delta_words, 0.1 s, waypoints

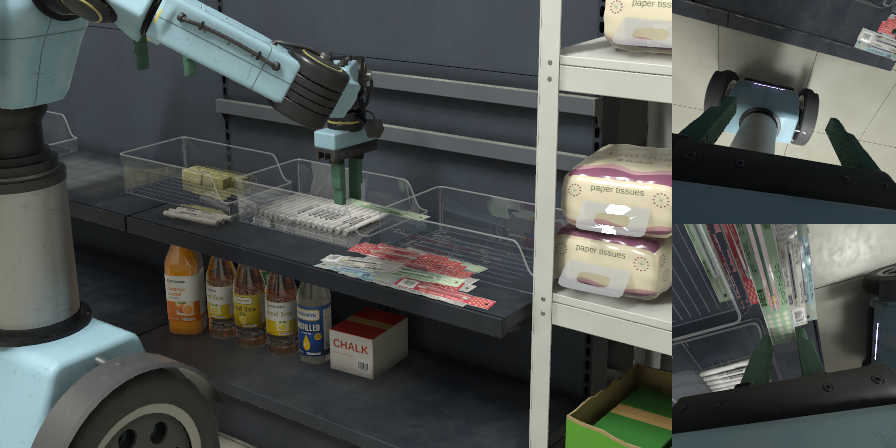R 3 556 1869, 0 100 -2, -68 -1 -74, 29. L -298 323 1889, 0 100 0, 76 0 -65, 110. Camera 678, -1 31 95, 100 3 0

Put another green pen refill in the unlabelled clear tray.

R right 71 down 1 away 18 tipaway 1 close 9 L right 0
